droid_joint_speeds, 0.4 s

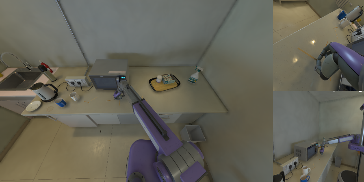R joints -32 77 181 26 -69 -77, 570 408 34, 4 -19 -98, -19 96 -19, 0, tips 18 39 104, 20 52 101, 7 33 75, -8 29 67, -17 31 59. Torso joints 697. Base. Camera 32 178 879, 62 5 -78, 8 -100 0

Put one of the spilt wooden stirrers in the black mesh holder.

[-0.01, 0.07, -0.092, -0.34, 0.38, 0.23, 1.00, 0.000, 0.000, 0.000, 0.000, 0.000, 0.000, 0.000, 0.000, 0.000, 0.000, 0.000, 0.000, 0.000, 0.000, 0.000, 0.000, 0.000, 0.000, 0.000]
